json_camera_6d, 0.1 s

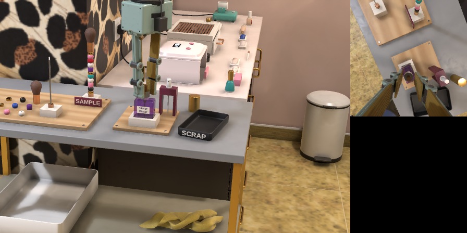R -83 -82 1628, -4 93 36, 66 -24 71, 36. Camera 1424, 4 -93 -35
{"arm": {"position": [-0.083, -0.082, 1.628], "rotation": [-0.753, -0.263, 0.603, 0.657, -0.242, 0.714], "gripper": 0.036}}

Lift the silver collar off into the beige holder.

{"arm": {"position": [-0.083, -0.082, 1.628], "rotation": [-0.753, -0.263, 0.603, 0.657, -0.242, 0.714], "gripper": 0.000}}
